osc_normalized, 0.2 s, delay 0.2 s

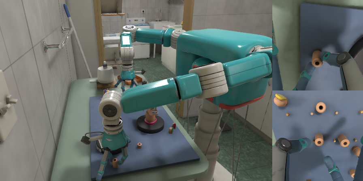R 400 -240 72, 0 0 -100, 85 52 0, 35, tips 0 -24 123, 96 0 109, 0 24 123, -92 0 112. L 629 206 39, 1 0 -100, 63 -78 1, 15, tips 0 14 124, 92 0 112, 0 -14 124, -96 0 108. Base. Camera 767 699 526, -37 -83 -41, -91 41 -1

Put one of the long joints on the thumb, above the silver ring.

[0.000, 0.000, 0.000, 0.000, 0.000, 0.000, 0.44, 0.000, 0.000, 0.000, 0.000, 0.000, 0.000, 0.000, 0.000, 0.000, 0.000, 0.000, 0.000, -0.016, 0.004, 0.091, 0.000, 0.000, 0.000, 1.00, 0.000, -0.025, -0.012, -0.042, 0.000, 0.030, 0.000, 0.032, -0.024, 0.019, 0.000, 0.013, 0.000, 0.000, 0.000]
